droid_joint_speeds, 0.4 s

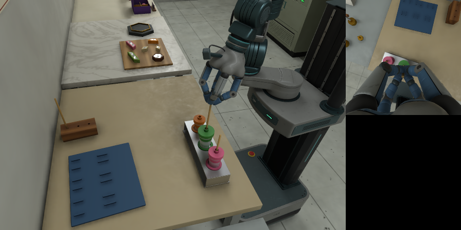R joints 33 -88 -3 102 31 62 148, 494 153 266, 35 8 -93, -49 -83 -26, 0, tips 0 -8 155, 7 0 156, 0 11 155, -11 0 155. Torso joints 581. Base. Camera 816 672 735, -27 -70 -67, -94 34 2

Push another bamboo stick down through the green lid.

[0.11, -0.07, 0.08, 0.37, -0.30, -0.41, 0.31, 1.00, 0.000, 0.000, 0.000, 0.000, 0.000, 0.000, 0.000, 0.000, 0.000, 0.000, 0.000, 0.000, 0.000, 0.000, 0.000, 0.000]
